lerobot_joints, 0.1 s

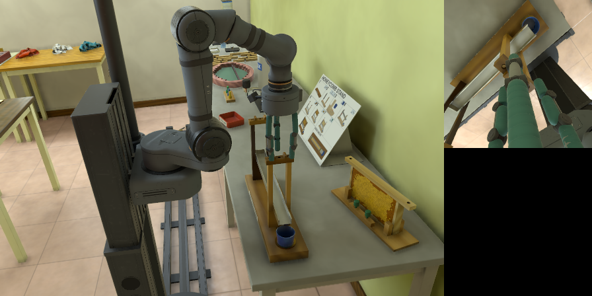R joints 35 -46 -9 129 -19 70 -8, 397 -46 316, 1 0 -100, 0 -100 0, 53. Torso joints 810. Base. Camera 164 -961 865, 6 87 -49, 99 -11 -7
{"j1.pos": 34.8, "j2.pos": -46.5, "j3.pos": -9.0, "j4.pos": 128.8, "j5.pos": -19.1, "j6.pos": 70.0, "j7.pos": -7.5, "grip.pos": 41, "t1.pos": 810.2, "forward.pos": 0.0, "left.pos": 0.0, "turn_left.pos": 0.0}

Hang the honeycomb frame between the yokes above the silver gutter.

{"j1.pos": 33.5, "j2.pos": -44.4, "j3.pos": -7.7, "j4.pos": 122.1, "j5.pos": -21.4, "j6.pos": 76.6, "j7.pos": -5.6, "grip.pos": 41, "t1.pos": 810.2, "forward.pos": 0.0, "left.pos": 0.0, "turn_left.pos": 0.0}
